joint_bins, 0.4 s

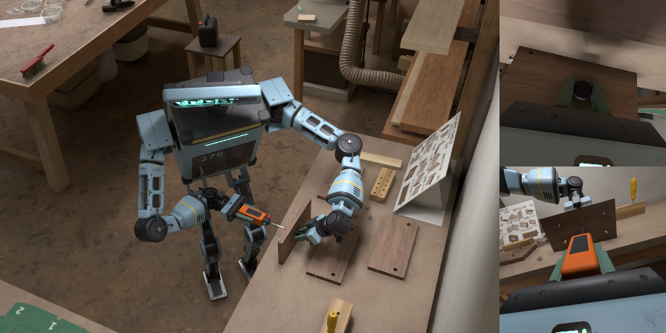R joints 77 23 -124 125 -61 -82 -79, 320 38 843, 78 63 1, 63 -78 -2, 42. L joints 105 36 -97 74 128 -86 -109, 477 167 842, -54 -45 -71, 64 -77 0, 30. Torso joints 405. Base. Camera 1560 -361 2312, -70 22 -68, 35 94 -5

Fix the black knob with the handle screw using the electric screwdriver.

129 127 130 127 130 129 128 74 128 129 128 131 128 130 130 1 128 128 128 128
